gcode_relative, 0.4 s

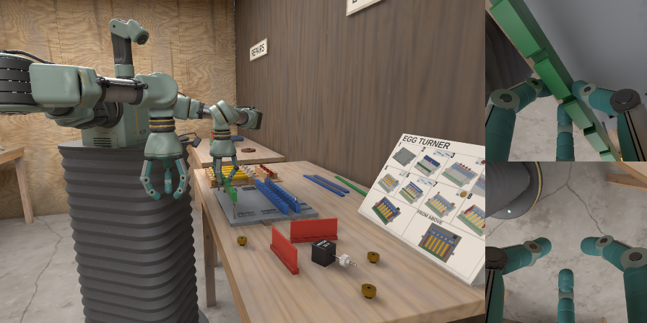R 340 -297 164, 0 0 -100, 43 -90 0, 37, tips 0 -26 146, 23 13 147, -23 13 147. L 352 63 98, 0 0 -100, 86 51 0, 21, tips 0 15 147, 17 -11 148, -17 -11 148. Base. Camera 728 -919 387, -29 93 -21, 96 29 -2

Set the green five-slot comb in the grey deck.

T1 G91 G1 X0.0 Y0.3 Z0.1 A0.0 B0.0 C0.0 S36.4
T2 G91 G1 X0.6 Y1.0 Z-4.9 A-1.4 B2.1 C-0.1 S6.5
